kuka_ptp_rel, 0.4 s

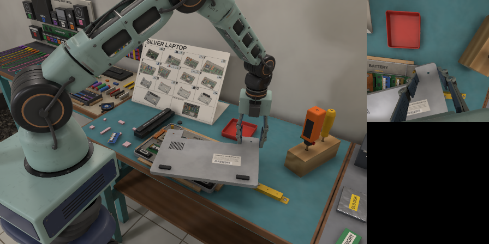R joints 36 55 6 83 -8 41 -42, 527 -303 85, 3 -2 -100, 28 -96 2, 58. Torso joints 444. Base. Camera -277 -503 709, 72 41 -56, 49 -87 -2

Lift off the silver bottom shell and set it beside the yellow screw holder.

PTP_REL {A1 4.79, A2 1.68, A3 3.95, A4 -3.25, A5 -4.51, A6 1.36, A7 -15.83}
GRIP(48.6)
